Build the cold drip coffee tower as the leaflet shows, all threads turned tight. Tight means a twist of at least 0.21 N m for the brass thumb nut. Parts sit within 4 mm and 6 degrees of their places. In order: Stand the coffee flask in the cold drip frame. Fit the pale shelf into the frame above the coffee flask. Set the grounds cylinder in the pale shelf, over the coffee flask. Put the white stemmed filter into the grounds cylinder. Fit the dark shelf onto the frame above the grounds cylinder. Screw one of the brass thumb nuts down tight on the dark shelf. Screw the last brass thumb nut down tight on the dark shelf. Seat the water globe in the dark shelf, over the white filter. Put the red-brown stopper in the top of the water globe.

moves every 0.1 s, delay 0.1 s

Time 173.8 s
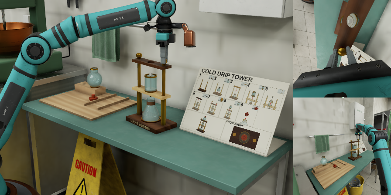C518 R521595658500600500538500592026

R498499502501571500500
R498499502501571500500
R498499502501572500500
R498499502501572500500
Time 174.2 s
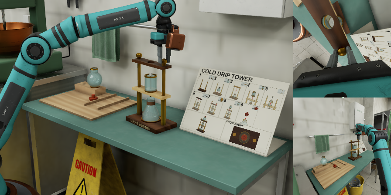C518 R521595658500600500593500536026

R498499502501572500500
R499499501501572500500
R499499501500572500500
R499499501500568500500
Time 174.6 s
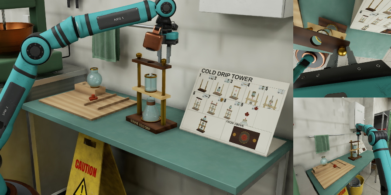C518 R521595658500600500590500456026

R499499501500549500500
R499499501500527499500
hold
hold
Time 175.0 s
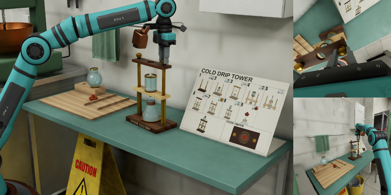C518 R521595658500600500548500412026

hold
hold
R499499501500484499536
R499499501500466499500
